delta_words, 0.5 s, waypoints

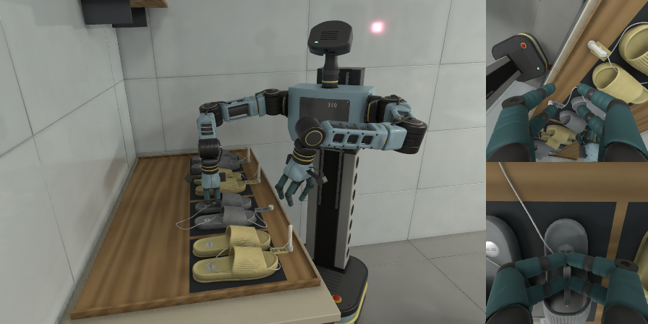R -130 574 1041, -1 100 0, -16 -1 99, 0, tips 19 -7 108, 19 7 108, -19 9 109, -19 -8 109. L 134 454 862, -16 97 21, -78 0 -62, 30, tips 19 22 131, 19 -24 131, -19 -24 131, -19 24 131. Base. Camera 599, -1 37 93, 100 3 0

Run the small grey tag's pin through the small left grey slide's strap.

R right 0 open 13t500491501i500509501m500507500r500493500 L right 0 close 6t500498500i500505499m500504499r500495499 B500500500
